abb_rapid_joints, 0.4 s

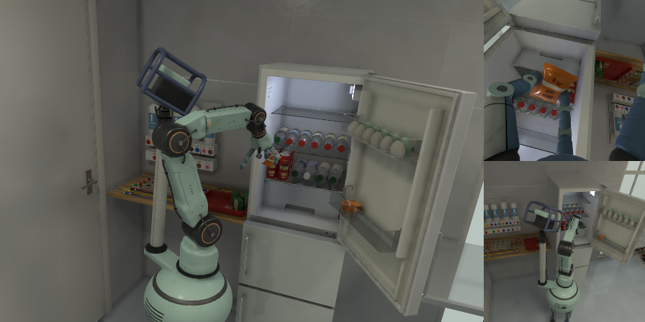R joints 7 -30 112 13 61 -104, 343 9 470, 55 12 -83, -10 99 7, 97, tips 0 -47 147, 97 56 127, -8 6 147. Torso joints 317. Base. Camera -794 -910 925, 70 65 -31, 70 -71 7
MoveAbsJ [6.8,-30.2,112.3,12.6,61.2,-104.1], vmax, fine, tool0;
g_MoveTo 96.7;
Set_thumb [0.0,-47.0,147.2];
Set_index [97.2,56.2,126.9];
Set_middle [-7.8,5.9,147.1];
Set_torso [316.9];
Set_base [0.0,0.0,0.0];

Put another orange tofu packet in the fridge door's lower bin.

MoveAbsJ [6.7,-30.2,112.4,12.3,61.1,-103.9], vmax, fine, tool0;
g_MoveTo 94.0;
Set_thumb [0.0,-45.4,147.1];
Set_index [97.6,56.4,126.5];
Set_middle [-7.0,3.3,146.2];
Set_base [-2.0,-0.2,-1.9];
